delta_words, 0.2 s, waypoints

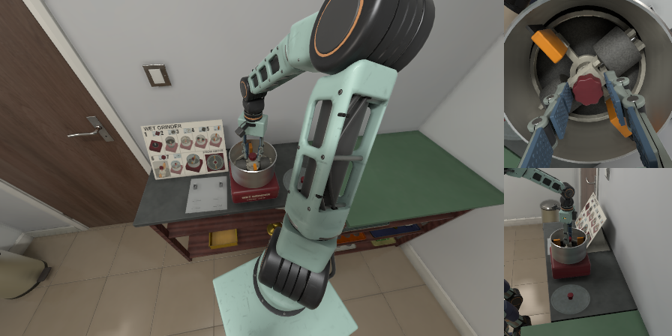R 3 497 521, -1 100 0, -96 0 29, 44. Base. Camera 713, 0 75 67, 100 0 0

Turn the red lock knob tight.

R right 1 ccw 4 B500500500
